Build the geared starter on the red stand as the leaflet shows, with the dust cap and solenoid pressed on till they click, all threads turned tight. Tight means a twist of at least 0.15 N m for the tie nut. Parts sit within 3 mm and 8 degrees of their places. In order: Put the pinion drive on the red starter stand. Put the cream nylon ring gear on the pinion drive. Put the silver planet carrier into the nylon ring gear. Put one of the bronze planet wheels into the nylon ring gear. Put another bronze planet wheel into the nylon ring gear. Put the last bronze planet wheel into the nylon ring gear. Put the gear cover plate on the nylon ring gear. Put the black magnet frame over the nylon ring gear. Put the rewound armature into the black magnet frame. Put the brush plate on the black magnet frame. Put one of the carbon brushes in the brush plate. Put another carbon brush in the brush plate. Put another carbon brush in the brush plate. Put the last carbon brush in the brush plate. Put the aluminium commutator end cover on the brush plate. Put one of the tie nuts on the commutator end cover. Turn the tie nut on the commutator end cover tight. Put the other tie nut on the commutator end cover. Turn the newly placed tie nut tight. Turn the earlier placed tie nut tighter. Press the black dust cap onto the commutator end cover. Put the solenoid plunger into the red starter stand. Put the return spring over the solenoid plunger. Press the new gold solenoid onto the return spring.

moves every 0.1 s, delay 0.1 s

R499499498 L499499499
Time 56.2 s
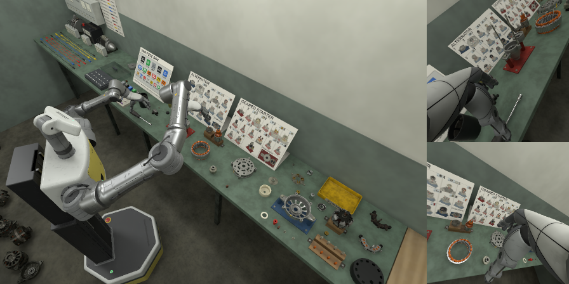C549 R478720479500600500594500533104t509490633i525612635m507613635r489613631e458680383 L376782566500600500406500467104t509510633i525388635m506387635r489387631e276768533

R499501498 L499501499
R499506498e500508502 L499505498e501507501
R500509499e499511502 L500508498e501510501
R500506499e499508503 L500506499e502507502
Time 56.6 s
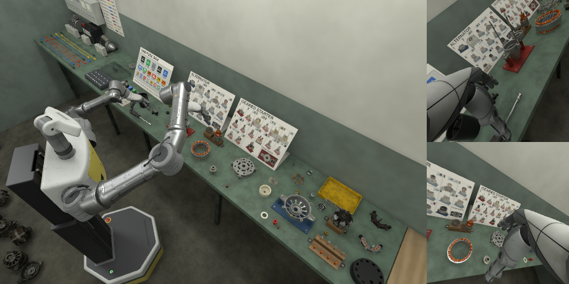C549 R478722478500600500594500533104t509490633i525612635m507613635r489613631e458682383 L376784566500600500406500467104t509510633i525388635m506387635r489387631e276769533

hold
hold
L499498498
R499499498
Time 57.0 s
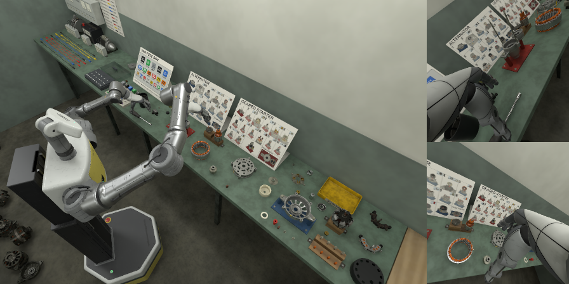C549 R478723479500600500594500533104t509490633i525612635m507613635r489613631e458683383 L376785566500600500406500467104t509510633i525388635m506387635r489387631e276771533

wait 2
Rr500489501
Rr499455493
Ri501500500r499437468
Rr500448443
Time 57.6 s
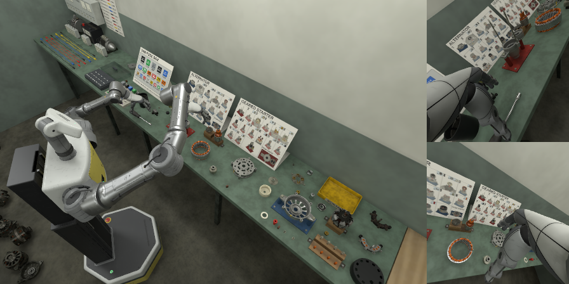C549 R478723479500600500594500533104t509490633i525612635m507613635r488566621e458683383 L376785566500600500406500467104t509510633i525388635m506387635r489387631e276771533

Rr500478451
hold
Rr501501493
Rt500502501i500499500r501500498
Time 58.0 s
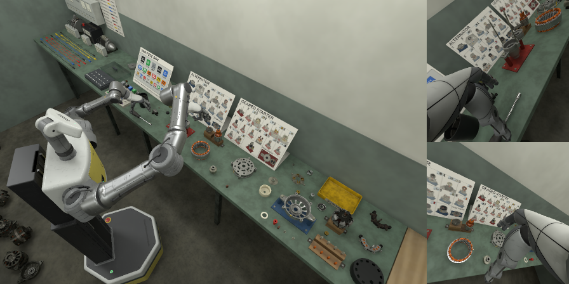C549 R478723479500600500594500533104t509490633i526612635m507613635r488544573e458683383 L376785566500600500406500467104t509510633i525388635m506387635r489387631e276771533

R500500492500501500500t501506501i500496501m500496500 L502492496
R502502483500503500500t501509501i500493500m500493500 L507482492
R504504472500505500500t502510500i500491500m500490500 L512471487
R506506463499507500500i500490500m500490500 L516463483
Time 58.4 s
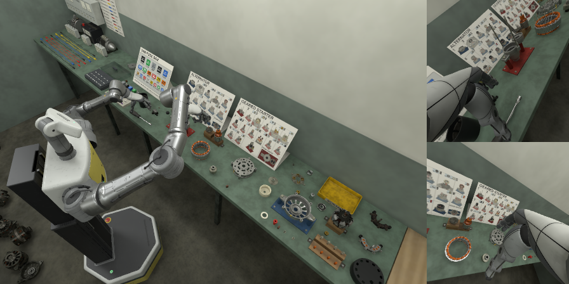C549 R479724474500600500595500530094t510497634i526605636m507607635r489544572e459683380 L379780564500600500406500467104t509510633i525388635m506387635r489387631e278769535

R507507456499509500500i500490500m500489500 L519458481
R507508451499510500500t500502499i500490500m500489500 L520455481
R508509449499511500500t501505500i500490500m500489500 L520454481
R508510447498511500500t501509500i500490500m500490500 L520454480
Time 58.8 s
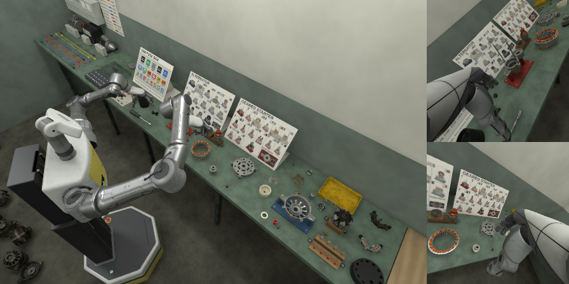C549 R482728455501600499599499517073t511503634i526592636m506593635r489544572e462683365 L387762556499600500406500467104t509510633i525388635m506387635r489387631e285757545

R508510447498510500500t502510500i500489500m500490500 L519457481
R508509447498511501500t502511500i500495500m500495500 L517460483500500499500
R508509447498511501500t502511500i500495500m500495500 L514467485
R508509447498511501500t500503500i500497500 L510475488
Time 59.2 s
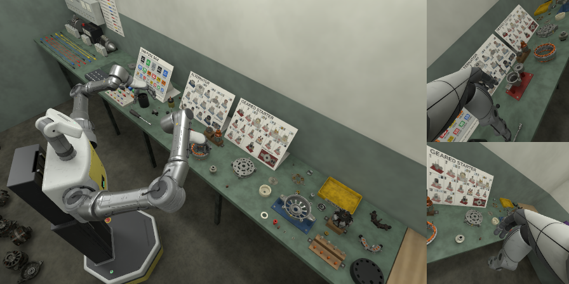C549 R486732432500600498600500501050t513516634i526582636m506583635r489544572e462684348 L395744549500600501406500466104t509510633i525388635m506387635r489387631e295740554

R508509447498511500500t501516497i499488498m500489497r500500497 L505484493
R508509447498511500500t500501500i500499500m500498500r500500499 L501493497
R508510448498510501500t500501500r500500501
R509509448498510501500
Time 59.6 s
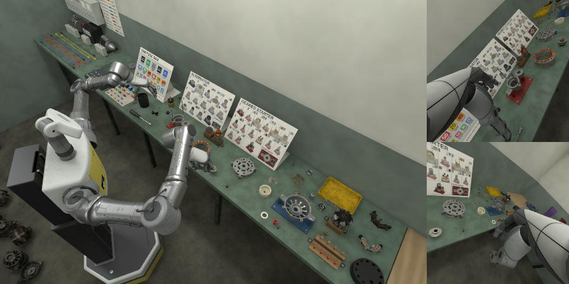C549 R489737409500600496599500484035t514525633i525575635m506576634r489544570e460686330 L398739547500600500406500467104t509510633i525388635m506387635r489387631e298732555

R509509447498511501500r500500501
R508510446498511501500
R508510447498511500500
R508510448498511500500
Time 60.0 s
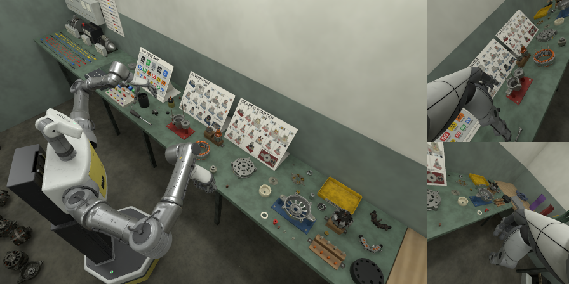C549 R493741386498600494595500469040t514523634i526578636m506578635r489544572e454689313 L398739547500600500406500467104t509510633i525388635m506387635r489387631e298733555

R508510448499511501500
R509509448499510501500
R509509448498510500500
R508509448498511500500
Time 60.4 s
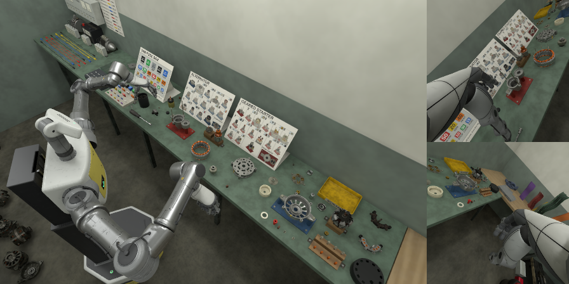C549 R497746363496600493589501454040t514523634i526578636m506578635r489544572e446693299 L398739546500600500406500467104t509510633i525388635m506387635r489387631e298733555

R508510448499511500500
R508510448499511500500
R508509448498511501500
R508509449499510501500e482501484
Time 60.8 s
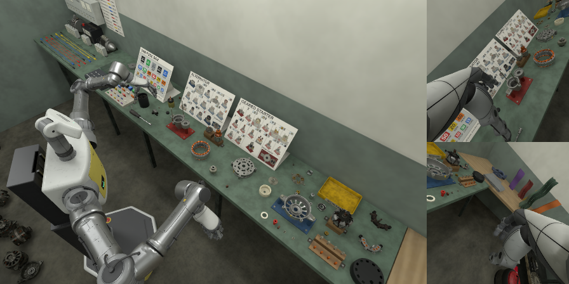C549 R501751340494599492580500440040t514523634i526578636m506578635r489544572e437695288 L398739546500600500406500467104t509510633i525388635m506387635r489387631e298733555

R508509450499510500500
R507509451499510500500
R506508456499509500500
R505506464499507500500
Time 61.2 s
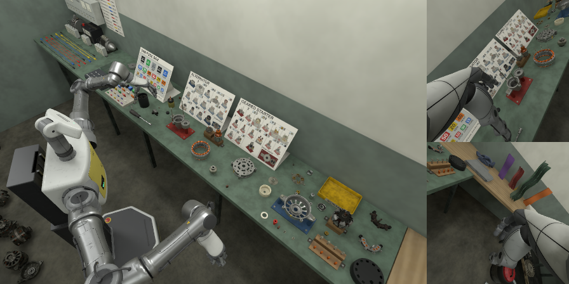C549 R505755317491599493568501427040t514523634i526578636m506578635r489544572e427697280 L398739546500600500406500467104t509510633i525388635m506387635r489387631e298733555

R504504473499506500500
R503503480499504500500
R501501488499502500500
L499499500
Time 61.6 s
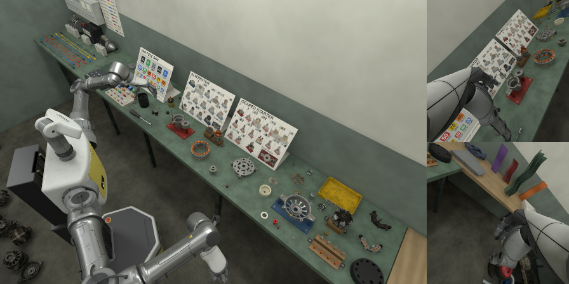C549 R506757308490599492564501423040t514523634i526578636m506578635r489544572e426697279 L398739546500600500406500467104t509510633i525388635m506387635r489387631e298732555

hold
hold
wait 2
L498499499
hold
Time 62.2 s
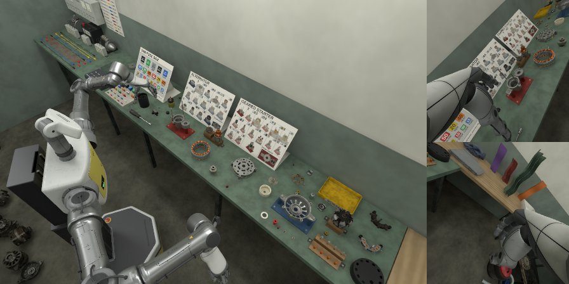C549 R506757307490599492564500423040t514523634i526578636m506578635r489544572e426697278 L398739546500600500406500467104t509510633i525388635m506387635r489387631e298732555

hold
hold
B501503504
B502512515
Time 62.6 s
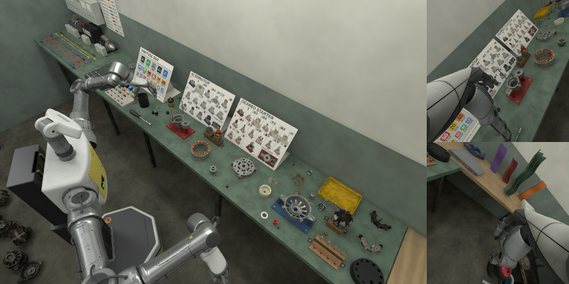C549 R506757307490599492564500423040t514523634i526578636m506578635r489544572e426697278 L398739546500600500406500466104t509510633i525388635m506387635r489387631e298732555

B503524529
R497496505 B504535543
L496502507 B505544554
B506551562
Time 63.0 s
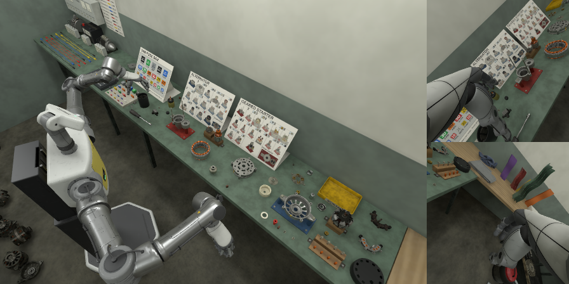C549 R514757344491599491573501432040t514523634i526578636m506578635r489544572e437697306 L375739568500600500411500455104t509510633i525388635m506387635r489387631e275733564

B506556569
B506558572
B506557570
B505554566
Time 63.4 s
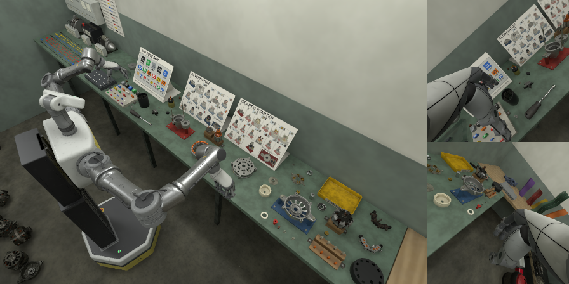C549 R516757400493599489584500446040t514523634i526578636m506578635r489544572e446697341 L338739594500600500421500439104t509510633i525388635m506387635r489387631e246733571

B505548559
B505540550
B504530537
B502519524
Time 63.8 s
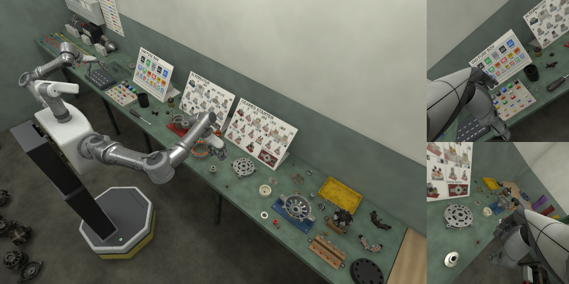C549 R507756454495599487593500462040t514523634i526578636m506578635r489544572e450697389 L297739612500600500433500426104t509510633i525388635m506387635r489387631e206733572

hold
hold
hold
hold
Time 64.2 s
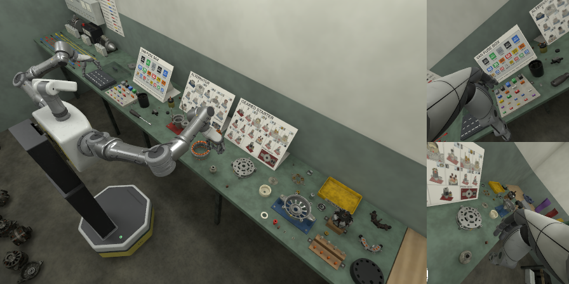C549 R506757457495599488593500464040t514523634i526578636m506578635r489544572e450697393 L294738612500600500434500425104t509510633i525388635m506387635r489387631e203732572

hold
L497501501
hold
hold
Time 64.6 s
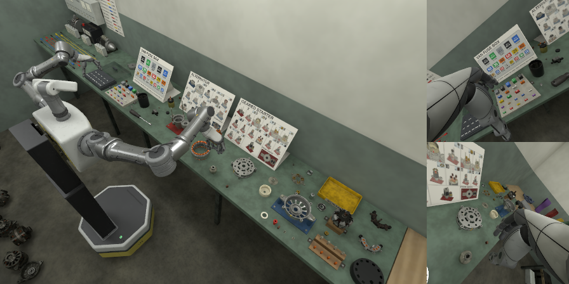C549 R506757458495599488593500464040t514523634i526578636m506578635r489544572e450697393 L294739613500600500434500425104t509510633i525388635m506387635r489387631e203732572

hold
hold
R498510499
R496521499
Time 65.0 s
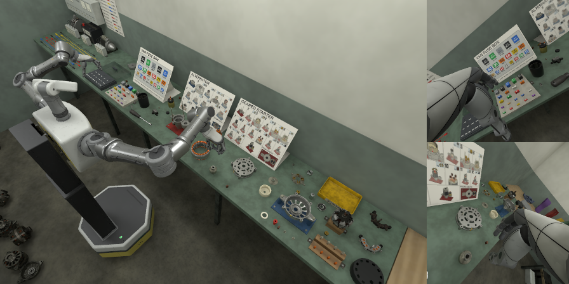C549 R506757457495599488593500464040t514523634i526578636m506578635r489544572e450697393 L294739613500600500434500425104t509510633i525388635m506387635r489387631e203732572

R496530499500501500500
R497536499
R497541499
R498542499
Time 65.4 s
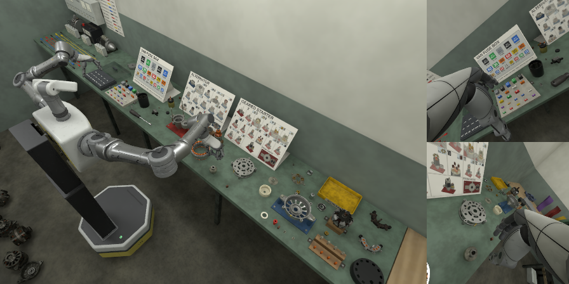C549 R505772457495599488593500463040t514523634i526578636m506578635r489544572e451700394 L294739613500600500434500425104t509510633i525388635m506387635r489387631e203732572

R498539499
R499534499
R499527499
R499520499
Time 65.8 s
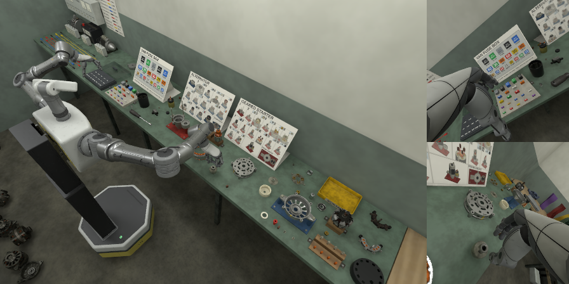C549 R505789457495599488593500463040t514523634i526578636m506578635r489544572e454705397 L294739613500600500434500425104t509510633i525388635m506387635r489387631e203733572

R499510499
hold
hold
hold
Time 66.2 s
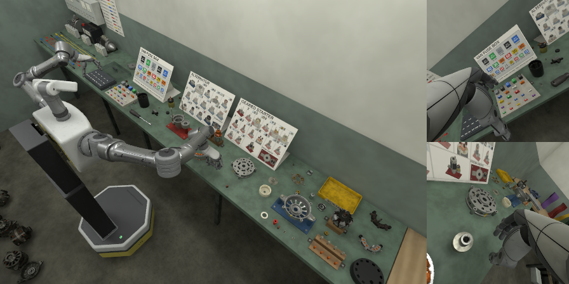C549 R505793457495599488593500463040t514523634i526578636m506578635r489544572e455707398 L294739613500600500434500425104t509510633i525388635m506387635r489387631e203733572

hold
hold
R500487501500499500500
R500477504500496500500
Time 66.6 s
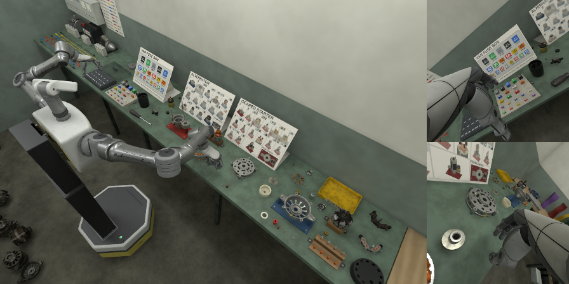C549 R505792457495599488593500463040t514523634i526578636m506578635r489544572e455707398 L294739613500600500434500425104t509510633i525388635m506387635r489387631e203733572

R499479508500491499500
R499488513500487499500
R500497517500485500500
R500503518500484500500e502499505
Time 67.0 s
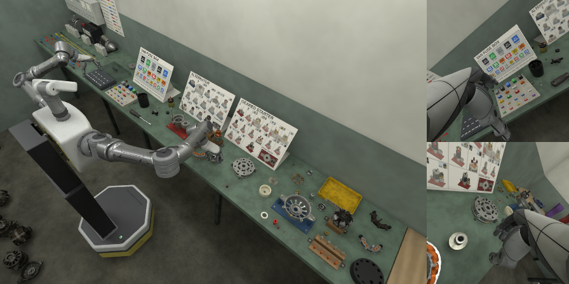C549 R505785462498599487598499478040t514523634i526578636m506578635r489544572e454705396 L294739613500600500434500425104t509510633i525388635m506387635r489387631e203733572

R500506518501483500500e502499505
R500507517501483500500
R500508516501483500500
R500508516501484500500
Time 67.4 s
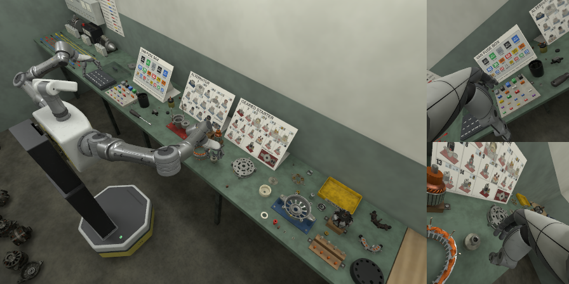C549 R505789471501599487600500507040t514523634i526578636m506578635r489544572e455705398 L294739613500600500434500425104t509510633i525388635m506387635r489387631e203732572

R500507516501485500500
R499506514501487500500
R499505510501489499500
R500503507501492499500
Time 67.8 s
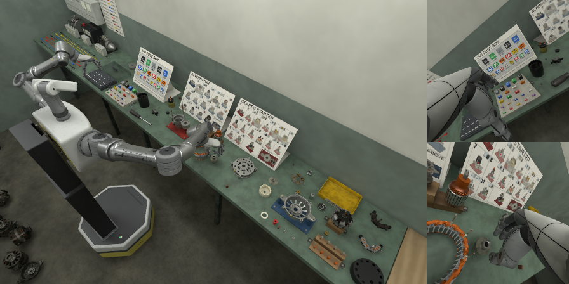C549 R506792478504599487596500527040t514523634i526578636m506578635r489544572e456707400 L294739613500600500434500425104t509510633i525388635m506387635r489387631e203732572

R499501504500496500500
hold
hold
hold
R500507499501500500500
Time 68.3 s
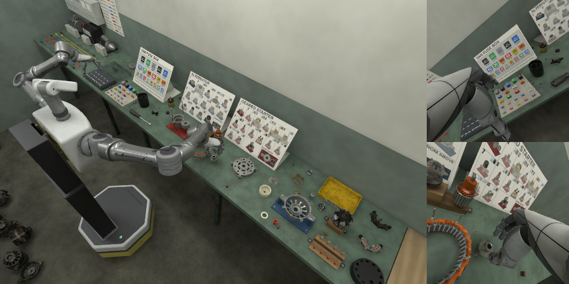C549 R506792479504599487595500531040t514523634i526578636m506578635r489544572e456707400 L294739613500600500434500425104t509510633i525388635m506387635r489387631e203732572

R500514499
R500516499
R500514499
R500508499
